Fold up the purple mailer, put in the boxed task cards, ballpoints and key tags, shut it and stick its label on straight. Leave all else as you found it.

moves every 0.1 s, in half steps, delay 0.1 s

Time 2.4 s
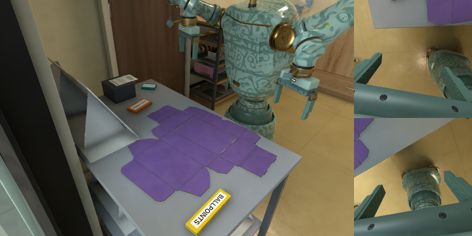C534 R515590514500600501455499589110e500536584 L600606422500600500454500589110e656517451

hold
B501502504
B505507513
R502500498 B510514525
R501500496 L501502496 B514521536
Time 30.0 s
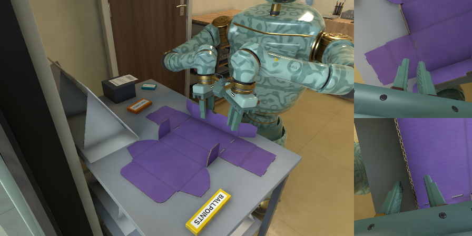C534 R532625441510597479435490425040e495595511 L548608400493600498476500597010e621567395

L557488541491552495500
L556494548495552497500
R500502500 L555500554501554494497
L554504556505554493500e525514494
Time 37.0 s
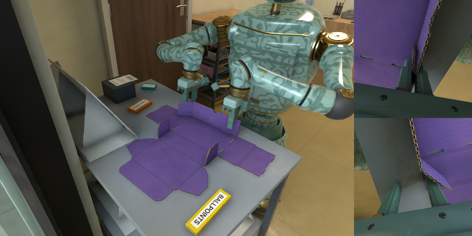C534 R515628463497600496434495425044e486589528 L552626423494600493564509576008e620586398

R511496452
R525498455498500502500
R534498462498500502493
R530500475
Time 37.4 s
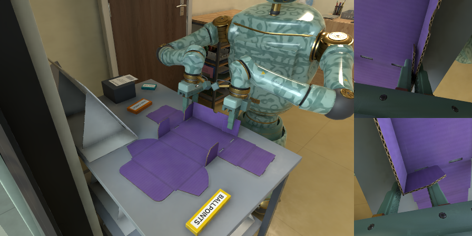C534 R516628452495600494434492426045e489590519 L552626423494600493564509576008e620586398

R524500486500500500486
R521500491
R519500491500500500486
R514500498
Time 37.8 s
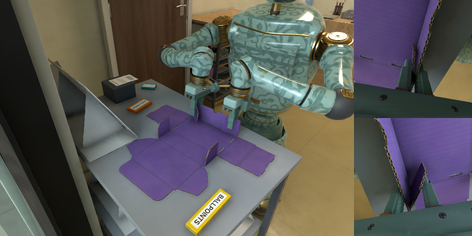C534 R522628448494600494434492426017e492589513 L552626422494600493564510576008e620587398

R509500503498500500485 L501510504502504498518
R507500507 L501504504502504498500
R507500507 L498494502500504500503
R505500507500500498500 L498488500500504500500
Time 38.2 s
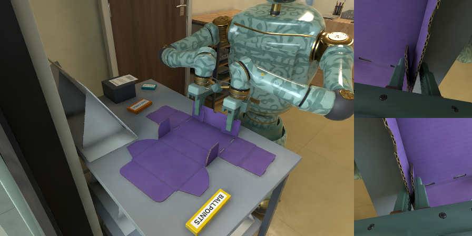C534 R524628449493600493434491426008e492589513 L552627423494600494565509575026e620587398

R503502504 L498484498
L500450502e493466495
L503416504500498500503e492436491
L499416494500484500500e493430493
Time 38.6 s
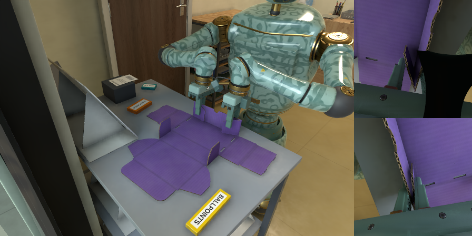C534 R525628449494600494434491426008e491589513 L552621423494600494567509574028e619583397

Re502510502 L492438477502468500504
L482466466504450499500
R500502500500500500518 L477488459506438499505
R500500500 L477496455506434499500
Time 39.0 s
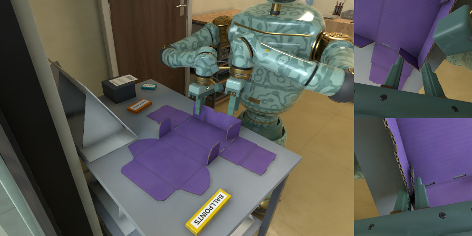C534 R525628449494600494434491426008e492589513 L550607419496600494547508588035e618570396

R500498498500500498512 L476500453504434499504
R497494496 L476500453504434499500
R497486496 L476498453504434499504
R500454502 L476500451504434499500
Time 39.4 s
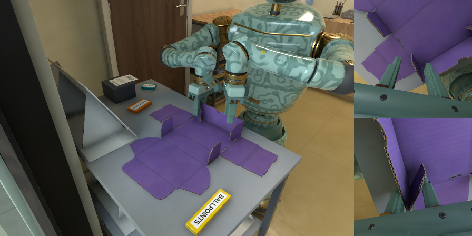C534 R524628449494600494434492426028e492589513 L545607408499600497498503600044e615565397

R505424505 L474502451504436499500e478496512
R500418502500506500500 L467508447504438499500
R492430499500514498503 L460516442502442498500
R487452496502526498500 L458520442502452498500
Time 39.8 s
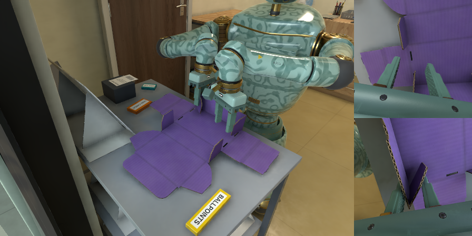C534 R524614449494600494432491427028e490578511 L538608397501600501449500586048e609563401

R487474494501534496506e500472498 L459522448502462498503
R485484492501540496500e502482498 L472518464500476498500
R480486491501544496503 L488508486498490500500
R480486489501546496500
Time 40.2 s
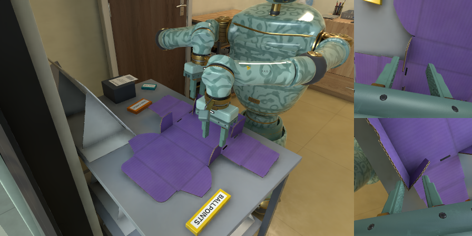C534 R521607448496600496416494446034e489570511 L530612385503600503426500567051e596564411

R480486487503546493503 L502500500500502500500
R476488488503546493500
R476488488501546496500
R485490492502534498500
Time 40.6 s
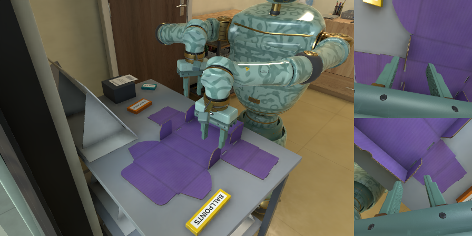C534 R515604444499600500401499483040e490563510 L530612385502600503426500567051e595564411

hold
R498498500498502500500
hold
R500498502500500500500
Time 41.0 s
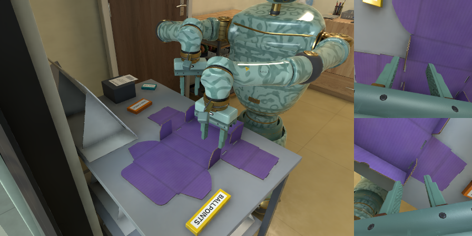C534 R514603444500600500400500494040e490562511 L530612385502600503426500567051e595564411

hold
hold
L503498504
hold
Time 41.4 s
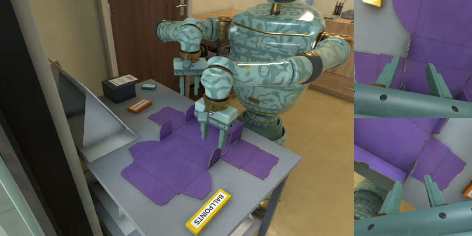C534 R513603444500600500400500494040e490562511 L530612385502600503426500567051e595564411

hold
hold
L510524488500498500496
L521550476500498500493
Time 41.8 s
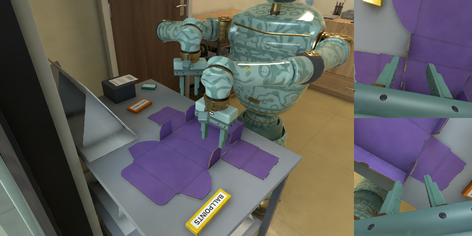C534 R513603444500600500400500494040e490562511 L530612385502600503426500567051e596564411

R502500500 L516556483500498500500
L505548495
L500526502
L500506502
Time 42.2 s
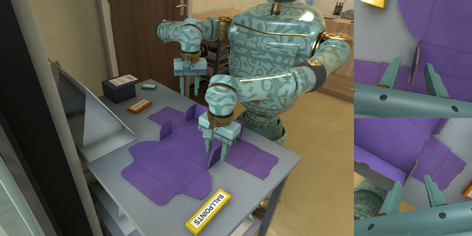C534 R514603444500600500400500494040e490562511 L533623382503600503425500566044e598570409

L502500502
L502500502500500500460
L500498502500500500460
L500498500500500500474
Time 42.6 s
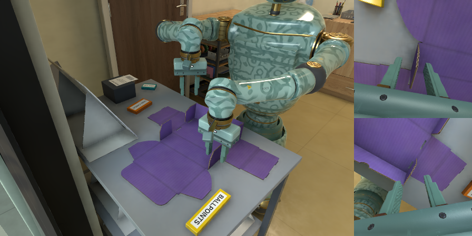C534 R514603444500600500400500494040e490562511 L533624382503600503425500566011e598571409

hold
hold
hold
R500498498500502500500 L500500502
R492500489502512500500
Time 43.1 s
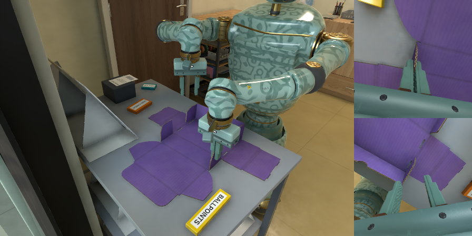C534 R514603444500600500400500494040e490562511 L533624382503600503425500566002e598571409

R483504482504524499503 L500498502498500502500
R478504477504528499500e511502480 L503496504489500510500
R478504477504528497500 L507492505482500517500
R480504477504528497500 L509490507479500520500
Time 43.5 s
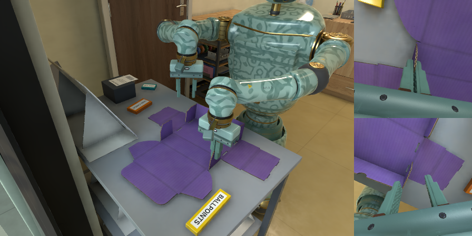C534 R510604440501600502400501509043e492561507 L533624382500600499425500566002e602571406

R480504477504528499503 L507490507479500520500
R480504477504528499500 L505490507479500520500
R480504477504528499500 L508492509479500520500
R478502477504528499500 L508494509479502520500
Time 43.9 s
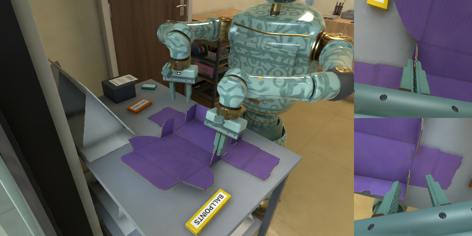C534 R505605434504600506406501533046e496560501 L535622384484597481424500565002e617571397

R478502477502528500504 L508494509477502520500
R478502477502528500500 L508494509477500520500
R478504477504528499500 L508494509477500520500
R480504475504528499500 L508496509477500520500
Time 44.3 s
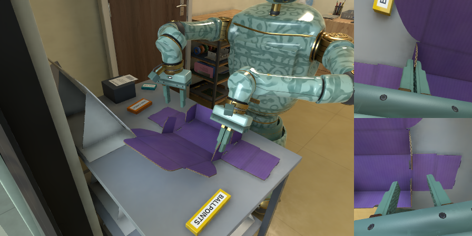C534 R500606428506599508415501553050e501559495 L536621386470589465424500566002e625572394

R482510479504526499500 L508496509479500520500
R491540491502516500500 L508496509479500518500
R500572502 L508498511479500518500
R505574507 L505498507486500512500
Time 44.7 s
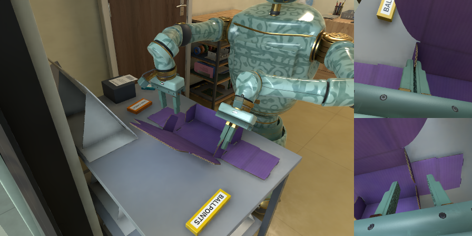C534 R497611425508599510424500565050e505562491 L538620388459578453424500566002e629574393

R507554505 Le504496499
R503528504
hold
hold
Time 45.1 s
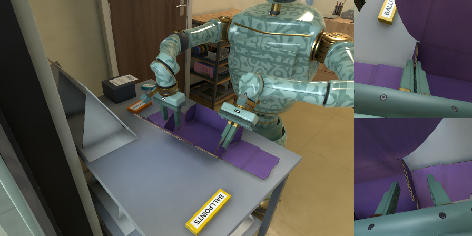C534 R497623426508599509424500565050e503568493 L538620388455573449425500566002e631574392

R502498500500500500476
hold
hold
R500500502
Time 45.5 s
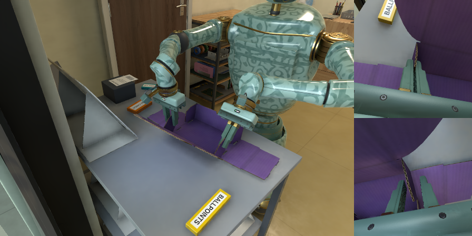C534 R498623426508599509424500565026e503569492 L538620388455573449425500566002e630574392

R500500502500500500474
hold
hold
hold
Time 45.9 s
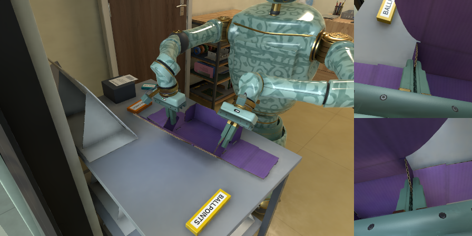C534 R498623426509599509424501565002e503569492 L538620389454573450425499566002e630574392

R496500503500502502500
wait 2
L502496500498498498528
L503494504
L503494506
L508488509
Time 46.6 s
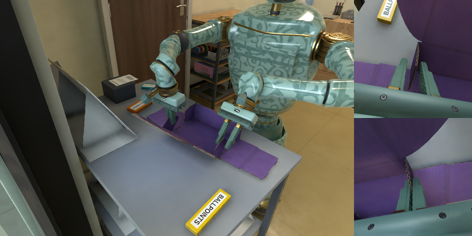C534 R498623426509599510425500566002e503569492 L538620389455574449425500566030e630574392

L524464523
L544442533502500500496
L554446524514504500500
R500498502496500503500 L558462505531508501494
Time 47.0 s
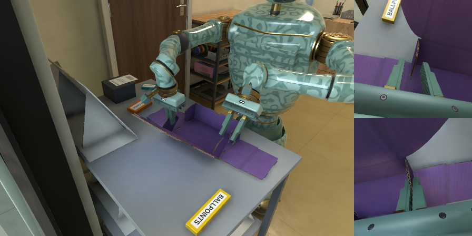C534 R498623426509599510425500566002e503569492 L543612394455573449425500566026e633570391

R503500504489500510500 L561476488543510501500
R505502505480500517500 L562484480547512501495
R508502509475500522500 L559492474549512500500
R508502511475500522500 L554500469549512502495
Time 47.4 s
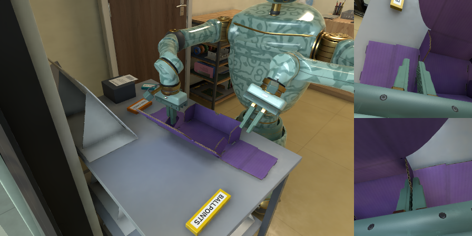C534 R498623427502600502425500566002e498569498 L556606392452584475430480568015e653568390

R508504509477500520500 L552512455550514506500
R508506509477498520500 L551524441548514509497
R508506509477498522500 L548532434546512509500
R508504509477500522500 L544536434546512509495
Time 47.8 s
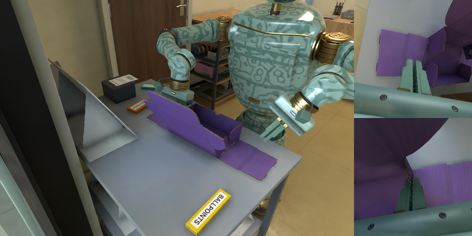C534 R500625429484597481425500566002e490570510 L570610381447583517439449561004e667574392

R507506507477500520500 L540540443546512509500
R505508507477500520500 L531546453542510509500
R505508507477500522500 L512556476528506510500
R505506507477500520500 L497560496511502506500
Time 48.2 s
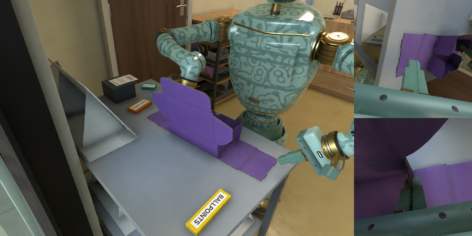C534 R501626430471590466425500566002e488572515 L577618369445570545448429546000e662579392

R503504508483500509500 L495538505502500502500e490530504
R501500504489500498500 L496512503
R498498502493500493500
R498498502495500493500
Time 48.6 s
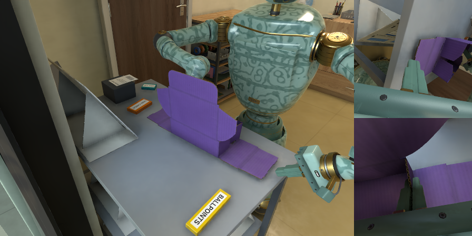C534 R502627432465582455425504566002e486575520 L576627369443566550451425543000e659585392

R498500502493500493500
R498500502493500493500
R498500502493500495500
R498500500493500495500
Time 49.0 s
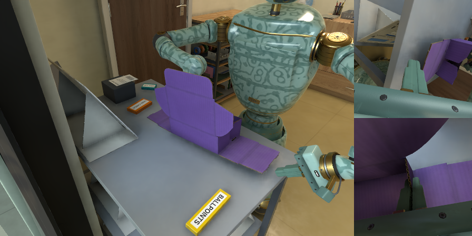C534 R502627432470582451425511565002e485577523 L576627369443566549450425543000e659585392

hold
hold
hold
L482498511500502502500
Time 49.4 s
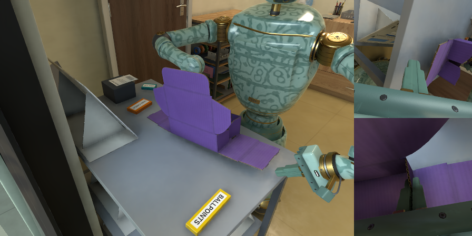C534 R501627432471582450425514565002e484577524 L576627369443566549450425543000e659585392

L461496520503504504500
L457488523
L463476522500502500500
R502498500502500502500 L471468523500502500500
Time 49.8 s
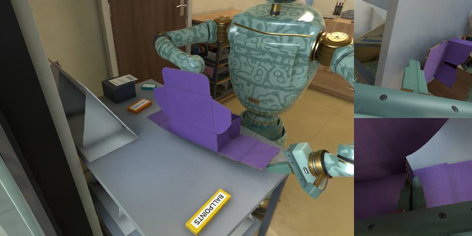C534 R501627432471582450425514565002e484577524 L569625372443564551452423543000e655586392

R504498499505500507500 L472462525500500502527
R504498499506500509500 L472460525493490505500
R506498497506500509500 L472462527485480510535
R508498497505498507500 L469468531482476513500
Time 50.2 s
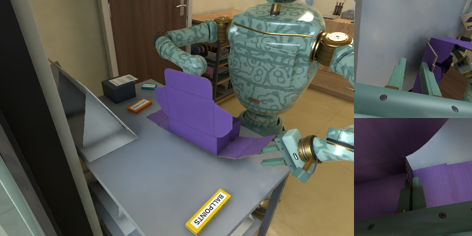C534 R501627432467582454425507566002e485576521 L563618377441565548452424544027e655584391

R506498497505498507500 L469474531482474513507
R504498499505500505500 L463476536483478511500
L458480541485482508500
R498500500 L454488544485484508500e491488497
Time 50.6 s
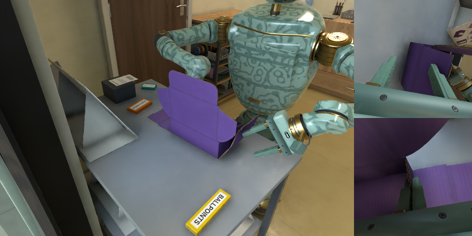C534 R502627431463583457425501566002e486575517 L554612385428564525450426545060e662582392

L453494546487486506500
L454504544484488501500
L460510539481488497497
L476506524486492498500
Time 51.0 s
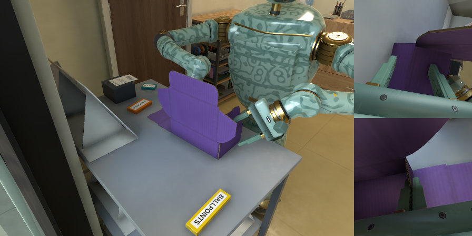C534 R502627431463583458425500566002e487575517 L545611394424564512447430548060e658580391

hold
R504498499
hold
R504498499498498500500
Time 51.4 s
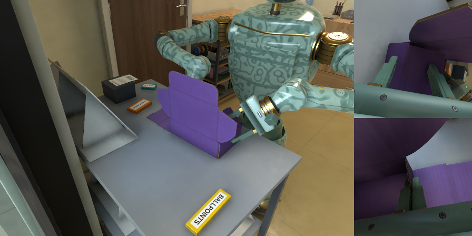C534 R502627431463583458425500566002e487575517 L542612397424565505445433550057e655580391

hold
hold
hold
L497506505490500489500
L493508507481500481503
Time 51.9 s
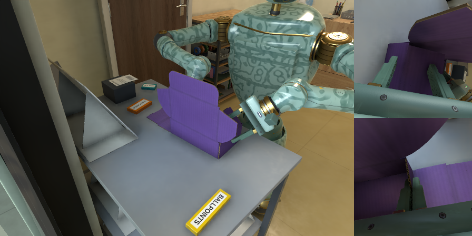C534 R502627431463583458425500566002e487575517 L542612397424565505445433550057e655580391

L491508508476498477500
L493510507476498476500
L493510507476498477500
L495510507476498477500
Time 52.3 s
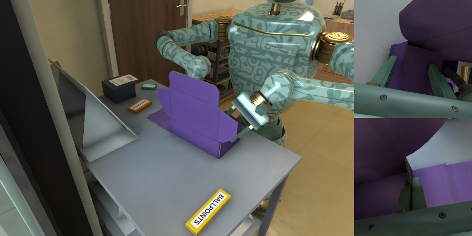C534 R502627431463583458425500566002e487575517 L540614398435576493436451559060e647576390

L495512507476498477500
L497512505474498478500
L498514502474498478500
L500514500474498478500
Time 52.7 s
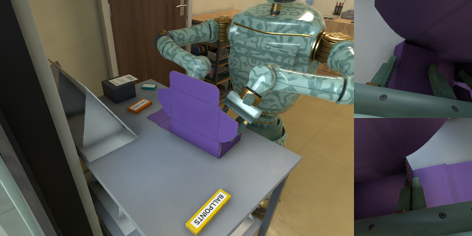C534 R502627431463583457424500566002e487575517 L539616400450583475428476565060e633571391

L502516498474500480500
L506520497475500482491
R500498500 L507526495484500490500
L509532494493500497482
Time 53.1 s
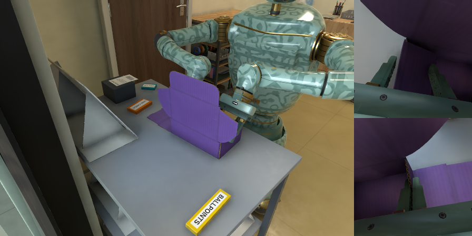C534 R502627431463583457425500566002e487575517 L539619399461583460426497567060e627569393

L511532494498500500500
L509526494498500500475
L507514493
L507502495500500500492
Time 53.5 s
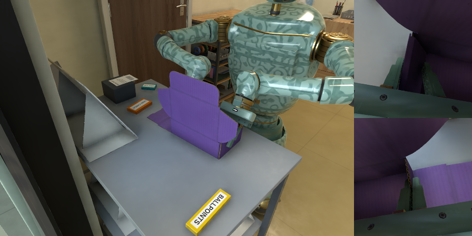C534 R502627431463583457424500565002e487575517 L541626398461582457426500567035e628573393

L507492495
L507488495500500500491
L505488495
L505490495500500498492
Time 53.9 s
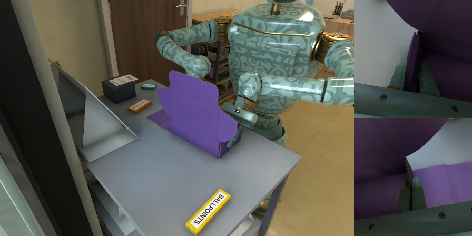C534 R502627431464582456424502565002e486575518 L542625397461582458426499567022e630572392

L505490495
L506490497498500498490
L506492497498500498491
L504494497
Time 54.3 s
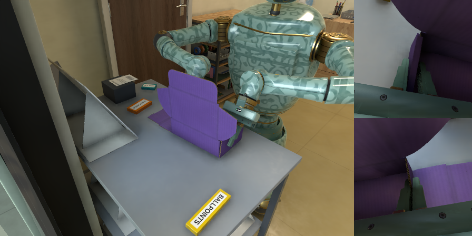C534 R503627431465582456424503565002e486575518 L543623396461582458426499567014e631571392

L502496498498500500496
L500498500498500500494
L500500502
L500500502500500500500
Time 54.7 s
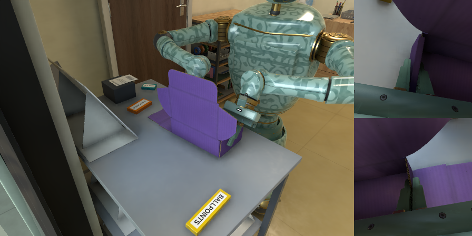C534 R502626431464582456424502565002e486575518 L543624396461582457426500567010e630572392

hold
L500498502500500502496
hold
hold
hold
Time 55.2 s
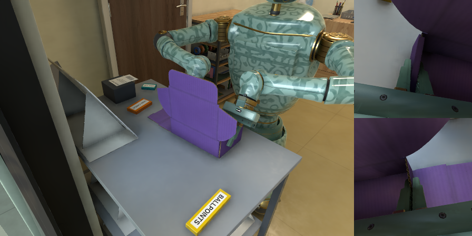C534 R502626431464582456424502565002e486575518 L543624396462582457426501567010e630572392

hold
L500506502500500502508e500498500
L500516502
L502522502
L502524502
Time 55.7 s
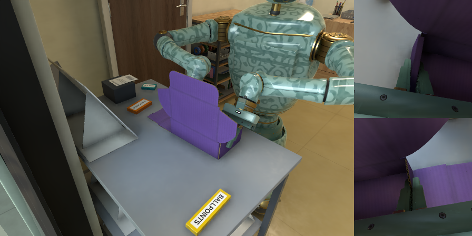C534 R502627431463583457424500565002e487575517 L543626396461581457426500567010e630572392

L502534502502500498500
L502540502503500495508
L502532502504500497508
hold
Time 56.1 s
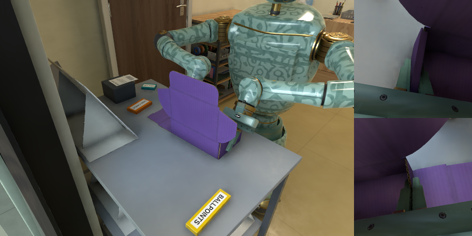C534 R502627431463583457425500566002e487575517 L543630396462582457426500567010e630574392

hold
hold
hold
hold
R500498500500500500528 L500508502500500500490
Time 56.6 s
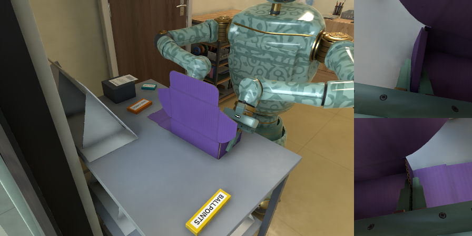C534 R502627431463582457424500566002e487575517 L543630396461582458426500567010e630574392

R500496502 L501502504
R502494502
R505486507
R518458523 L502500502
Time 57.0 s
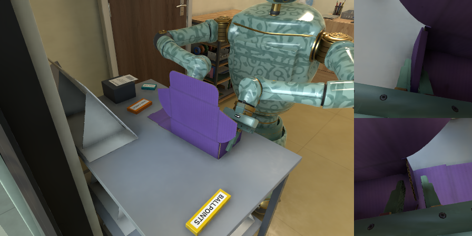C534 R503625432463582457424500566030e486574518 L543630396462582458426500567009e630574392

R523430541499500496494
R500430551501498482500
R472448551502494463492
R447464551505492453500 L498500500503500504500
